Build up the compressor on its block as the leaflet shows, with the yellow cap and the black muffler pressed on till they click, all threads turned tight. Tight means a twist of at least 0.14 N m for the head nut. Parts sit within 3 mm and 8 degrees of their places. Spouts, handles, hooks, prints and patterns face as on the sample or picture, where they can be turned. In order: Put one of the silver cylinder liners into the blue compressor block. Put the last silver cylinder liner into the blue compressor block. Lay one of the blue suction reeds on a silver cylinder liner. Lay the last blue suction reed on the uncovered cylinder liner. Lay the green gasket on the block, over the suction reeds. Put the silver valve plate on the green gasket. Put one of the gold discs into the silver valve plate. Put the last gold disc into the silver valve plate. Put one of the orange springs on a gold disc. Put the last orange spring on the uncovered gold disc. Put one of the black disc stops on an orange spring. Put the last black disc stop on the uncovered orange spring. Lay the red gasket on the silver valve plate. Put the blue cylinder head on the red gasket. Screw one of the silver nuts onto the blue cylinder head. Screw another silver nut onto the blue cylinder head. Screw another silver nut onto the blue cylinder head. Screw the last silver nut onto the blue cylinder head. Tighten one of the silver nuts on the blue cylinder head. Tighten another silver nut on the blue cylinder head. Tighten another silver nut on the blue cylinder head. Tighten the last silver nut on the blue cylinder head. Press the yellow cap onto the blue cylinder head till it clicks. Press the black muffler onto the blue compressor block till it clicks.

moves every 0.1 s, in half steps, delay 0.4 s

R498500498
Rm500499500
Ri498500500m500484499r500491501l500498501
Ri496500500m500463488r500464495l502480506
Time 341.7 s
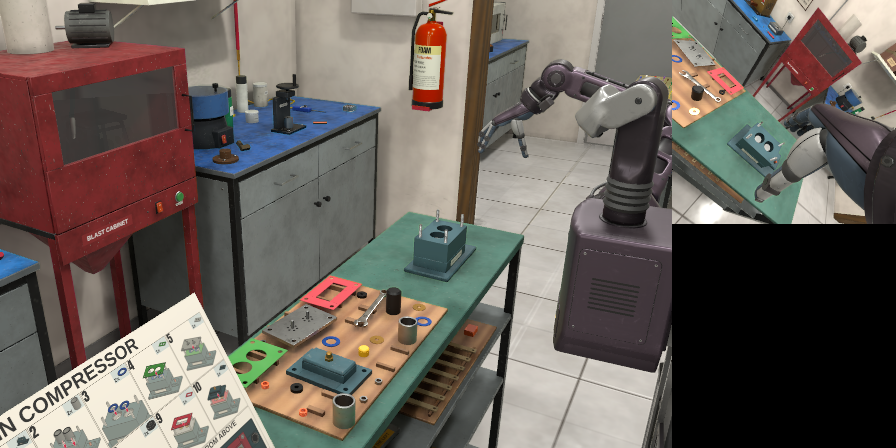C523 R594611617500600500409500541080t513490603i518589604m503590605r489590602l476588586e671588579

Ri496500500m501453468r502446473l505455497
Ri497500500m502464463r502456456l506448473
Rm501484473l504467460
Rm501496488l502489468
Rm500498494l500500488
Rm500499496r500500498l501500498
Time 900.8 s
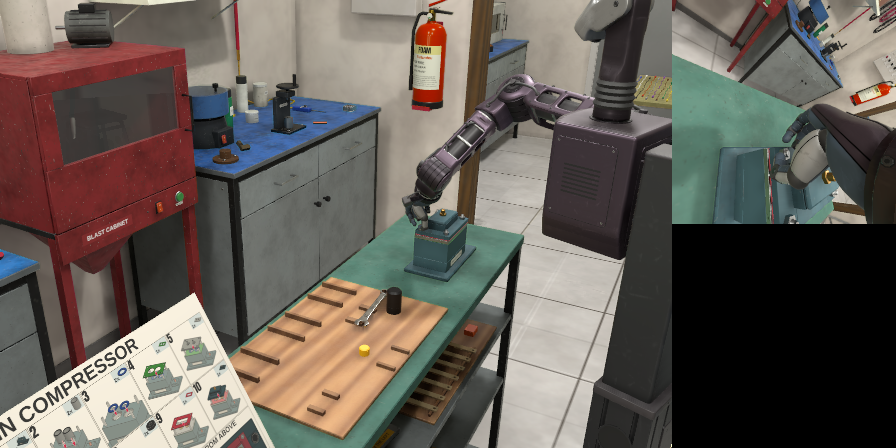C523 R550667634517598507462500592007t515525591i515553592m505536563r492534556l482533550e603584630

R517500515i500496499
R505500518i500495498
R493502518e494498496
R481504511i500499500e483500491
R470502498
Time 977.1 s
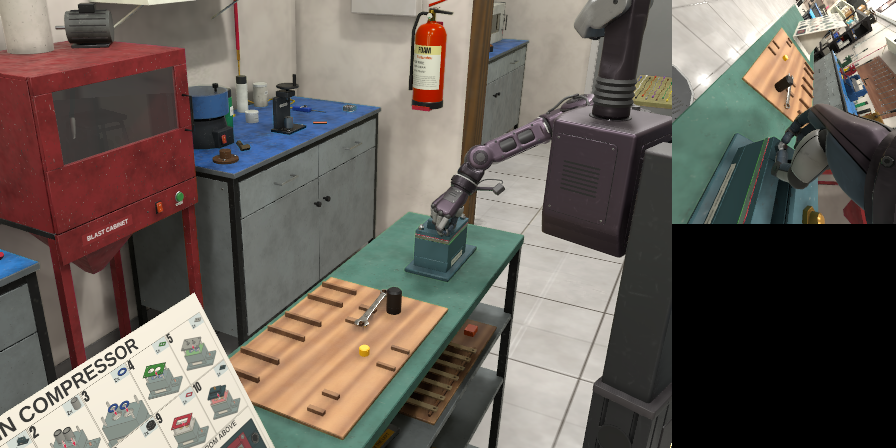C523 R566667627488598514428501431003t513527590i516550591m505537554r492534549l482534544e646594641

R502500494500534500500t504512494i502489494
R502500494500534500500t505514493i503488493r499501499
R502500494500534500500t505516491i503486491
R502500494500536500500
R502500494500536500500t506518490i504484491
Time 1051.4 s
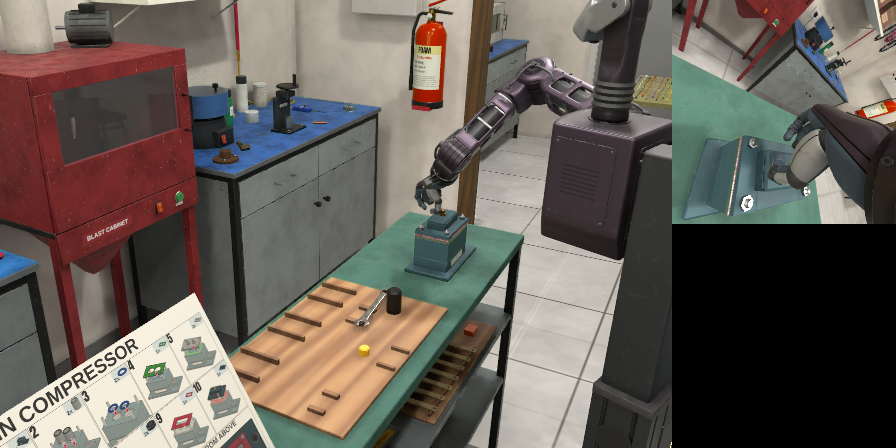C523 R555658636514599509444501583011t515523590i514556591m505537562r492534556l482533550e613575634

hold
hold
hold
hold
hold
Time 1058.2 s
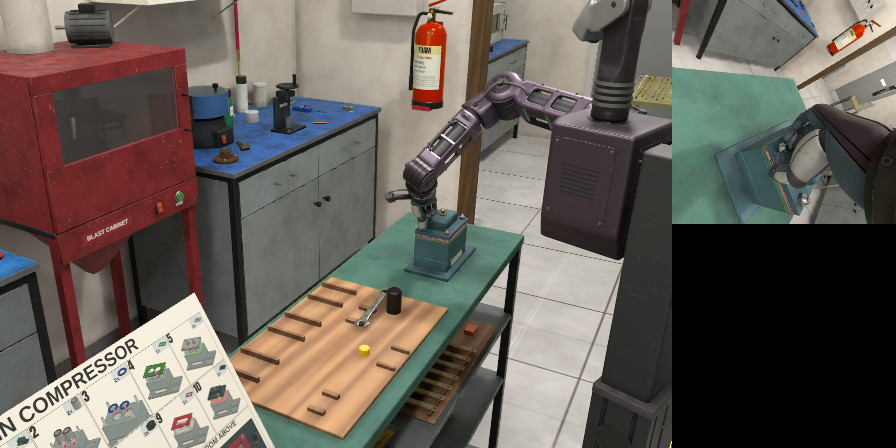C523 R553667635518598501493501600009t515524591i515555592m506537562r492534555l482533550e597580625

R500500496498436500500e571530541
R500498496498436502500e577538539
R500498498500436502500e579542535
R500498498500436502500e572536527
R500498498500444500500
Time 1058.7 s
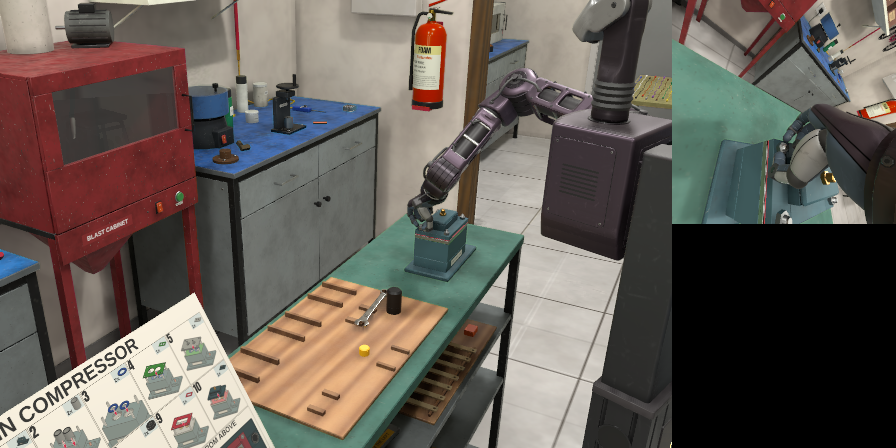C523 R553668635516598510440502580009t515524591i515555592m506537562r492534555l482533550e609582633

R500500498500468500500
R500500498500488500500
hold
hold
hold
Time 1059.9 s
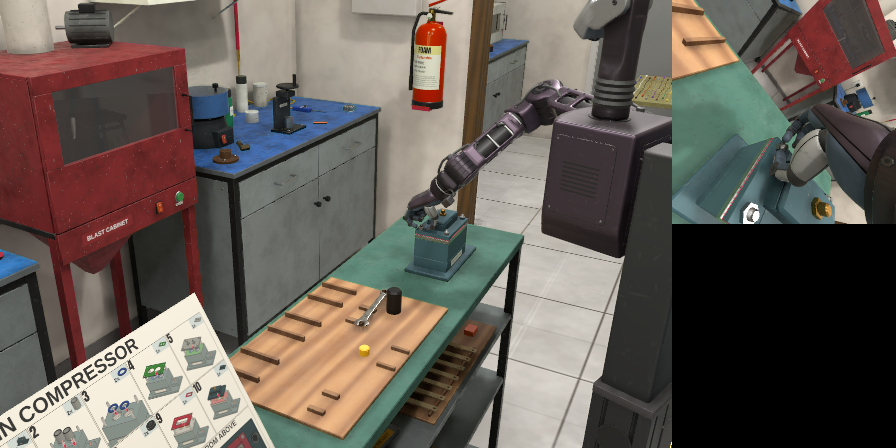C523 R552667635509598515410501543005t515527591i515553593m505537562r492534555l482533550e624588639

Rt502516491i503486491m500500497l501500498
R500498498502504500500t502517491i503485491m500500497r500500498l501501498
R500498498502516500500r500500498
R500498498500526500500t502517490i503484491m500500497r500500498l500500498
R500500498500532500500r500500498l500500498
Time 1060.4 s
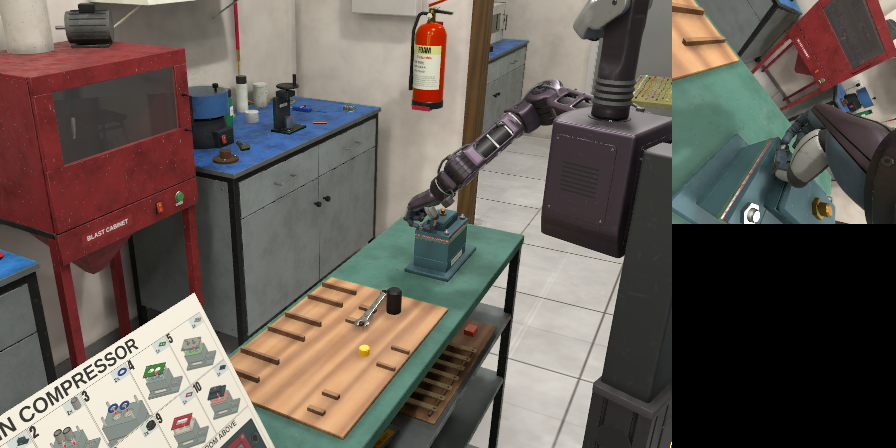C523 R552668635509598515410501543003t515527590i515550590m506537559r492534553l482533548e624588639

R500500498500532500500
R500500498500532500500t504518489m500500498r500500498l500500498
R502500498500532500500e478502494
R502500498500532500500
R502500498502532500500t505516490i503486491m500501499r500501499l500501499
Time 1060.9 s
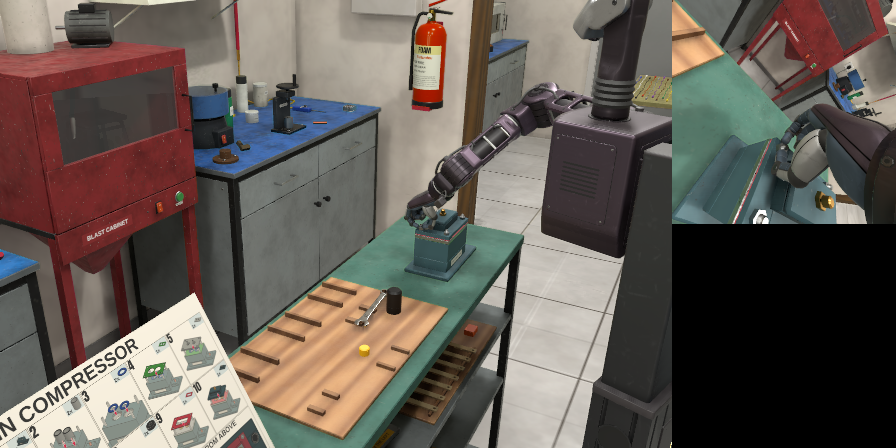C523 R552667635512598513421501561002t513528590i516549591m506537555r492534550l482534545e620590638

R502500498500534500500
R502500498500530500500e473494490
R502500496500522500500i503487492r499501499l500501499
R504500496502516500500
R504500496500512500500t507516490e486494495
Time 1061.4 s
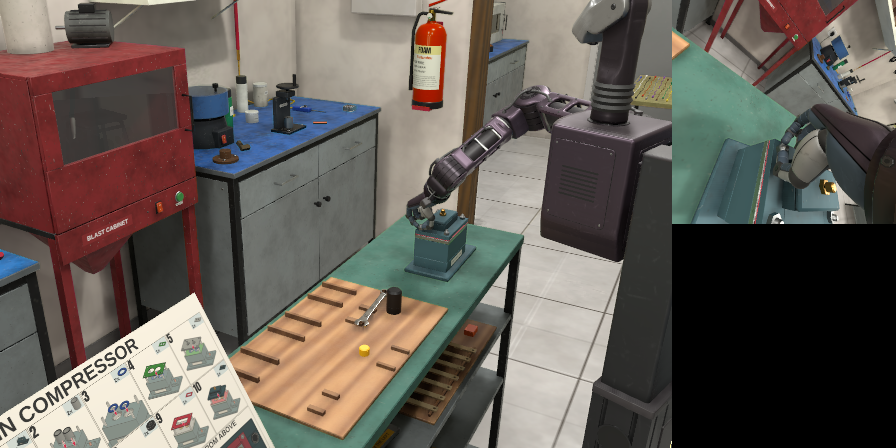C523 R552667635515598510441501581003t512528591i515549591m506538553r492534548l482534543e615591636

R502498498500498500500e500498502
Re504502504
hold
hold
hold
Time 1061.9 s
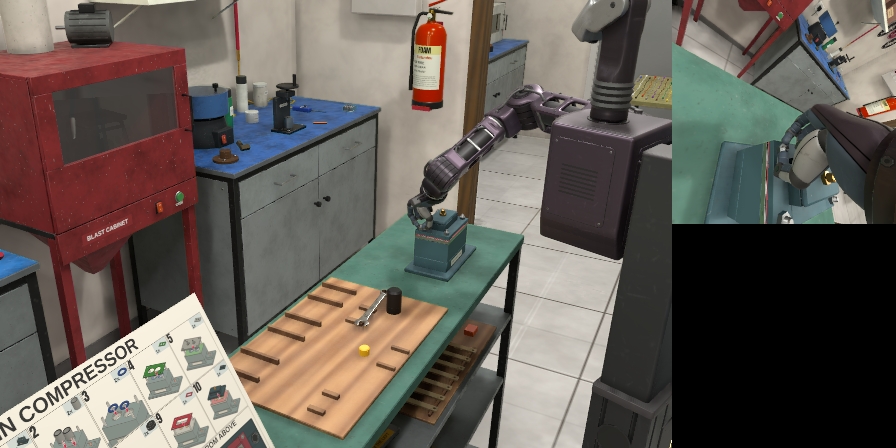C523 R552667635516598508450501587003t511528591i515549591m506538553r491535547l482535543e612589635

Rt506512493i502490495r500501500
Rt502504498i501496498
Rt500499500i500501500r500499500
Rt499496500i499503500r500499500
Rt499495500i499504500
hold
Rt502498500i500503500m500499503r500500501l500499503
Rt503500500m500500505r500499505l500499502
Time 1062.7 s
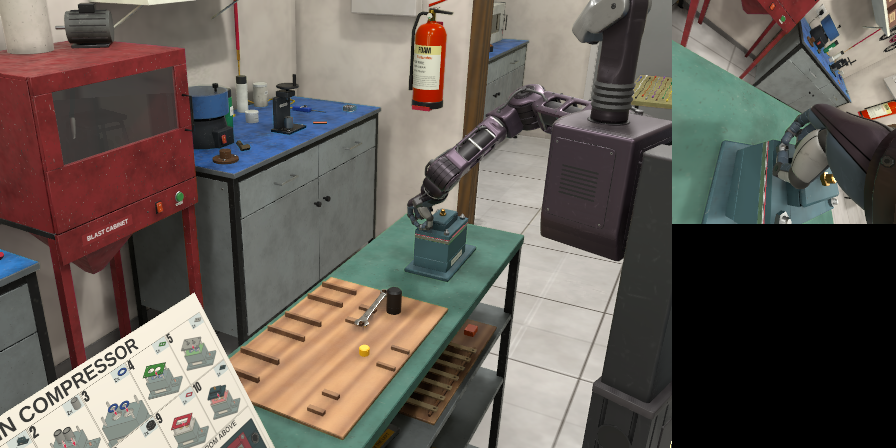C523 R553667635516598508449501586004t512527590i515550591m506538553r491535547l482535543e612590635

Ri500501500m500500505l501498505
Rm500500505l500499502
Rm500499504r500500502l501498503
Rm500499504r500500502l501499502
R500490496
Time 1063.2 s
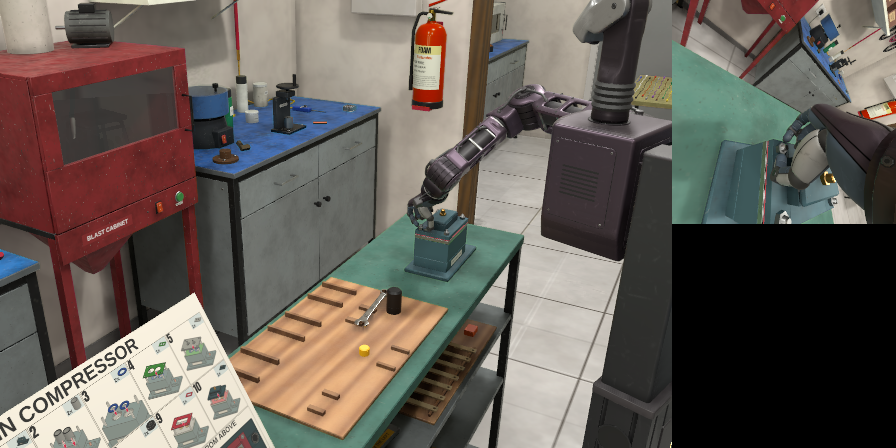C523 R553667635516598508449501586010t513523590i515555591m506537557r491534550l481534545e612590635

R500472496r500500502l500500501e498468498
R500462498r500500502l500500501e496454496
R500462496
R500474496
Rl500501501
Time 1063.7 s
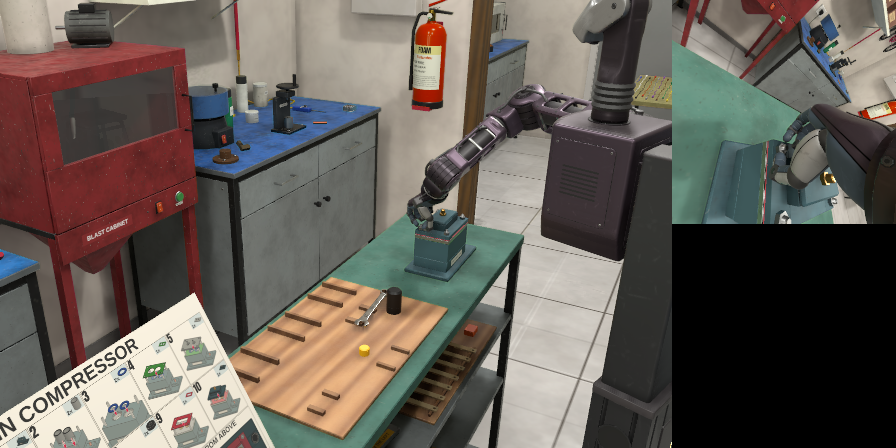C523 R552666635516598508449501586009t514524590i515555591m506536562r492534554l482532548e612588635

R500496498
hold
hold
Rt501500501i500501502
Rt501495507i499508509m499501510
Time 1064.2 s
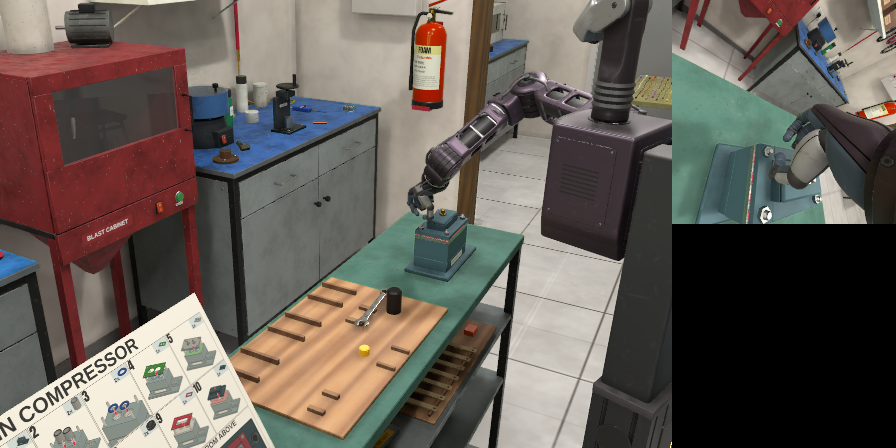C523 R552660635516598508449501586009t514524590i515555591m506536562r492534555l482532550e612582635

Rt500482514i500521514m498511529
Rt500473513i503528511m499537540
Rt500471506i505524504m500549532
Rt498482499i505513499m501541514
Ri503505498m502523501
Rm501509499
hold
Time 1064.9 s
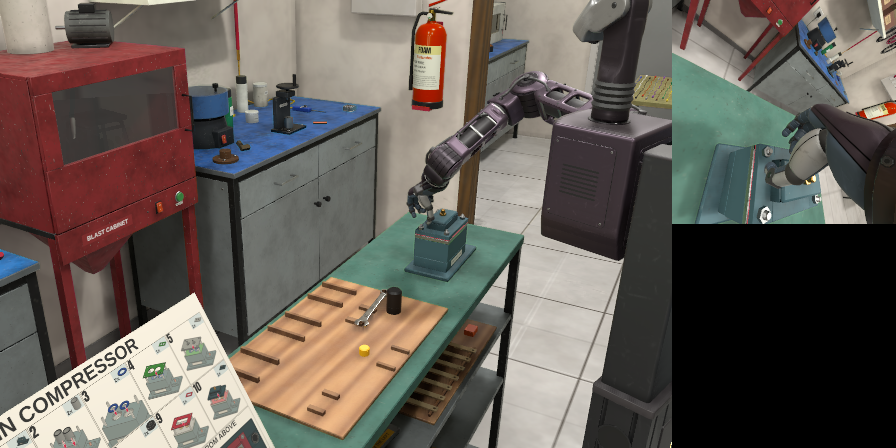C523 R552660635516598508449501586053t515502605i516581606m504556599r492534555l482533550e612582635

Rt500501501i501501500m500499500
R497488492500498500500t500518502i501490500m500488500
R495472484500494500500t500517501e498476496
R485474459498486500500i500490499m500488500e483462487
R473496428496474502500t500509499i500491499m500488500e467476480
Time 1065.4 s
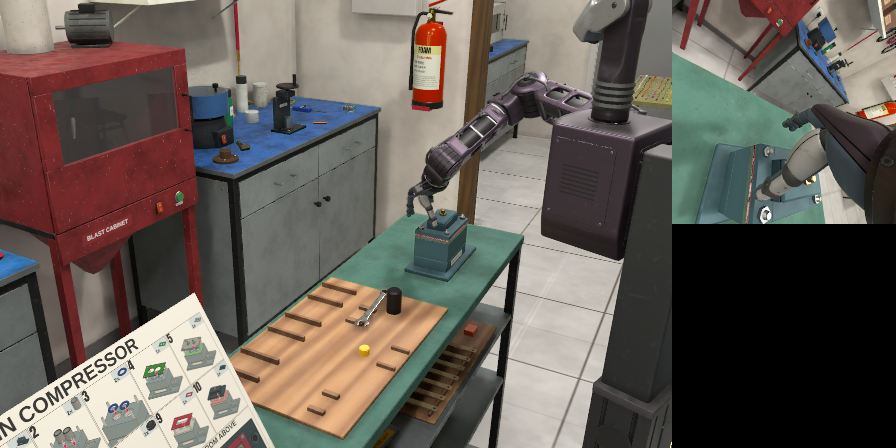C523 R552660635516598508449501586080t513490603i519586605m505589605r492534555l482533550e612582635

R463516402496466502500t500507500i500488500m500488500e454500477
R461524394496462502500t500508500i500488500m500488500e450518475
R461524392494462502500i500495500m500495500e450522473
R461526390494460502500t500504500i500497500m500495500e454532475
R461524392494460502500t500499500m500499500
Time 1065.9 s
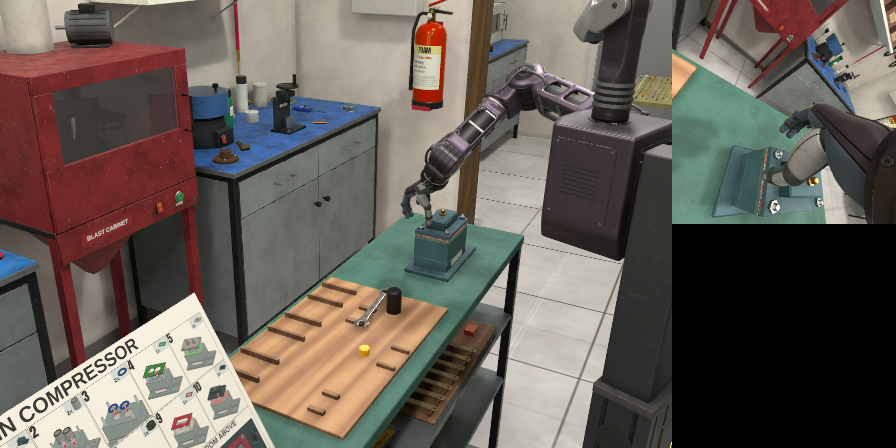C523 R548658623513599509436502577047t513510604i520569605m505570605r492534555l482533550e606578631

R461524390494460502500t500508499i499494500m500495499r500500499l500500499
R461524392494462502500t499500500i500499500m500499500r500500501l501500500
R459524393494462502500t501511498i499495499m500494498r500500499l500500499
R459524393494460502500t500498500i500502500m500501500r500500501l500500501e459542461
R461524392494460502500e467564462
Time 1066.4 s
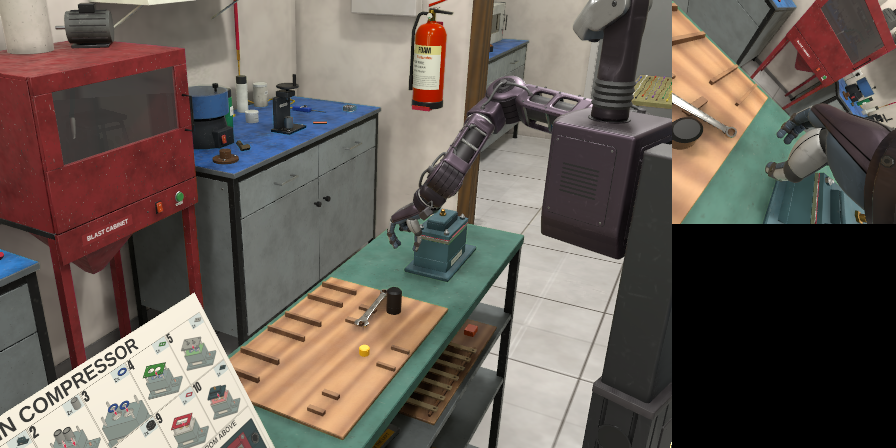C523 R537664596509599508414504550033t513516604i520561605m505562605r492534555l482533550e594585624

R463524392494460502500e475584462
R461524392494460502500t500498501e481590457
R461526394494462502500e485588453
R461526394494462504500e486588443
R461526396494462504500e490584437
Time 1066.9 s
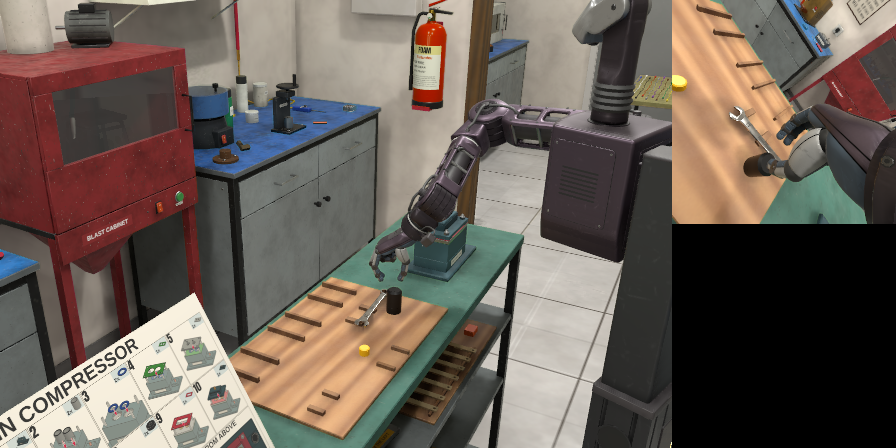C523 R527670569505600506402504518031t513518604i520561605m505561605r492534556l482533551e584599614

R463524402494464502500e493578432
R471520420496470502500e496564436
R478514441496478502500e501550450
R488508467498488502500e502528470
Re501512488
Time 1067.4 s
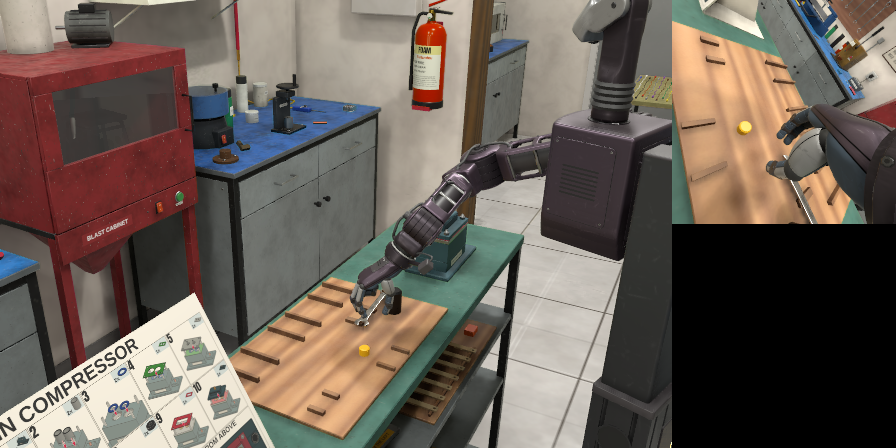C523 R517677543502600502401503485031t513517605i520561605m505561605r492534556l482533551e580619599

hold
hold
hold
hold
hold
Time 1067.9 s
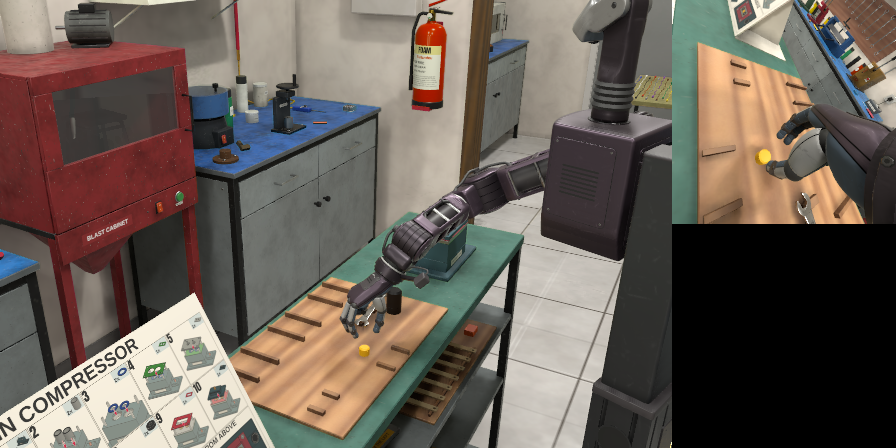C523 R514679535501600501403501475031t513517605i520561605m505561605r492534556l482533551e580626591

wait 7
R500520500500498500500e510522493
R500538500e519540485
R502546498e525548480
R502538498e521540479
R500532498e519532483
R500526500e513524485
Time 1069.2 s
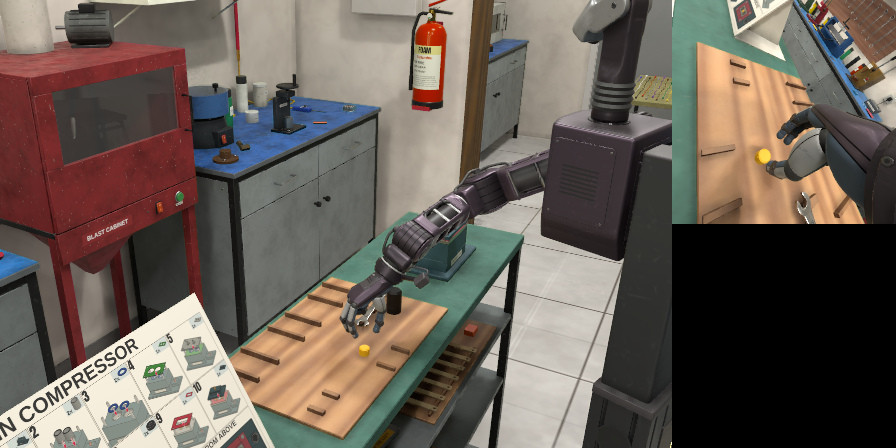C523 R514681535501600500403501474031t513517605i520561605m505561605r492534556l482533551e582630590

R500516500
hold
hold
Rt500506500i500495500m500496500
hold
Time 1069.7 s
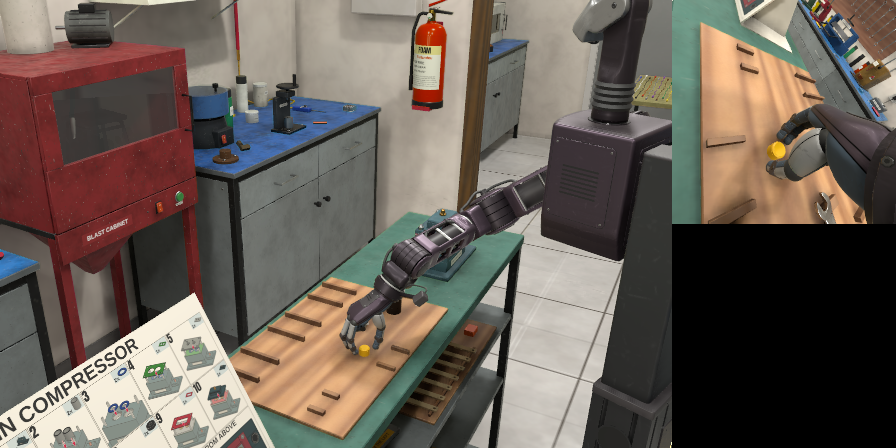C523 R514690535501600500403501474031t513517605i520561605m505561605r492534556l482533551e586637586

Rt500506500i500495500m500496500
Rt500505500i500495500m500496500
Rt500504500i500495500m500496500
Rt500505500i500495500m500496500
Rt500500499i500500499m500496501
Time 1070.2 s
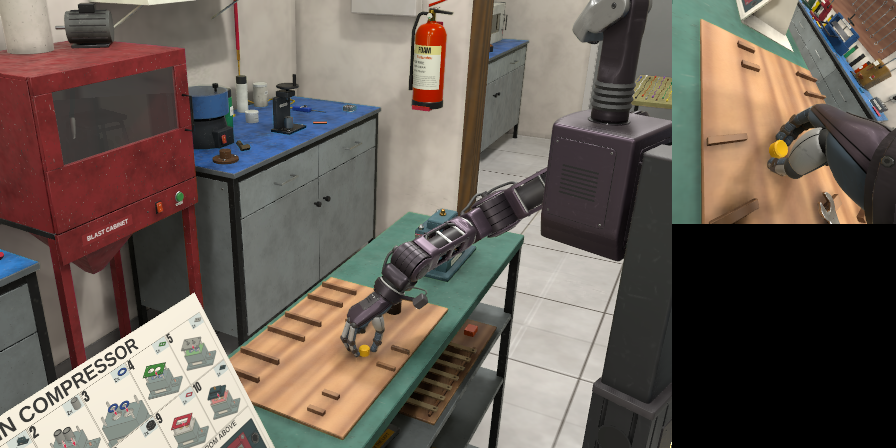C523 R514690535501600500403501474022t513523605i520557605m505558605r492534556l482533551e586637586

Rt500502499i500498499m500500501
Rt501509498i499495499m500498499r500500499l500500499
Rt501516495i499492498m500495497r500500497l501500498
Rt501515496i499493498
Ri499493498m500494497l501500498
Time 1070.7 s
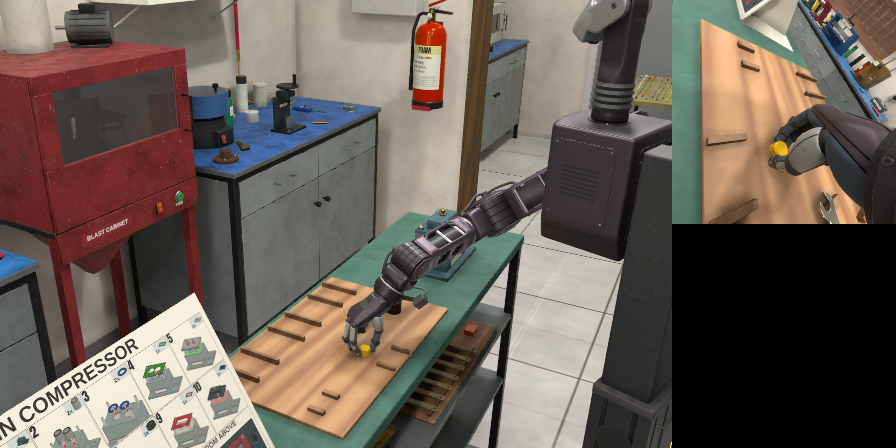C523 R514690535501600500403501474017t513524605i520554605m505554606r492534556l482533551e586637586

Rr500500498l501500498
R502500498i499493498r500500498
Rr500500498l500500498
hold
R500488502r500500498l500500498
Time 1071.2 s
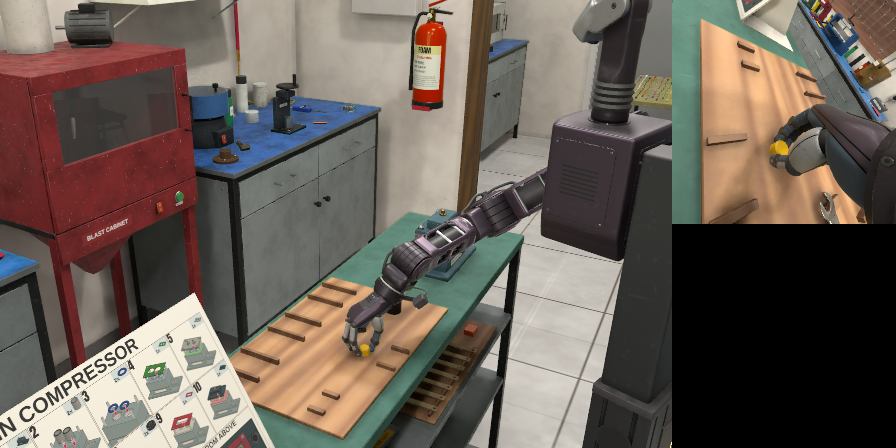C523 R514690535501600500403501474014t512526604i520553605m505554605r492534553l483533548e586637586

R502468504
R509454519
R523458547t502513496r500501498l500501498
R537466574
R546468591t502514495i498492497m499493497r500501498
